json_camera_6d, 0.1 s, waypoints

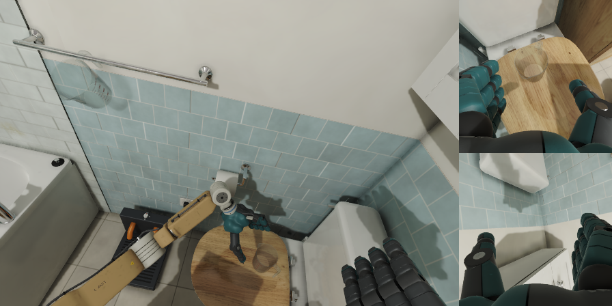R 286 243 327, 50 -9 86, -65 -69 30, 156, tips 0 -96 181, 43 93 184, 14 93 184, -14 93 184, -43 93 184. L 88 363 927, 46 81 37, -51 58 -63, 132, tips 0 80 180, 43 -77 183, 14 -77 183, -14 -77 183, -43 -77 183. Camera 1067, 15 -69 -71
{"right": {"position": [0.286, 0.243, 0.327], "rotation": [-0.571, 0.714, 0.405, -0.655, -0.694, 0.300], "gripper": 0.156, "thumb": [0.000, -0.096, 0.181], "index": [0.043, 0.093, 0.184], "middle": [0.014, 0.093, 0.184], "ring": [-0.014, 0.093, 0.184], "little": [-0.043, 0.093, 0.184]}, "left": {"position": [0.088, 0.363, 0.927], "rotation": [0.725, -0.102, -0.681, -0.511, 0.583, -0.631], "gripper": 0.132, "thumb": [0.000, 0.080, 0.180], "index": [0.043, -0.077, 0.183], "middle": [0.014, -0.077, 0.183], "ring": [-0.014, -0.077, 0.183], "little": [-0.043, -0.077, 0.183]}}

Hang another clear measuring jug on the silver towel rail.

{"right": {"position": [0.286, 0.242, 0.326], "rotation": [-0.567, 0.719, 0.402, -0.657, -0.689, 0.305], "gripper": 0.156, "thumb": [0.000, -0.096, 0.181], "index": [0.043, 0.093, 0.184], "middle": [0.014, 0.093, 0.184], "ring": [-0.014, 0.093, 0.184], "little": [-0.043, 0.093, 0.184]}, "left": {"position": [0.093, 0.372, 0.937], "rotation": [0.755, -0.142, -0.640, -0.453, 0.592, -0.666], "gripper": 0.132, "thumb": [0.000, 0.081, 0.180], "index": [0.043, -0.078, 0.183], "middle": [0.014, -0.078, 0.183], "ring": [-0.014, -0.078, 0.183], "little": [-0.043, -0.078, 0.183]}}
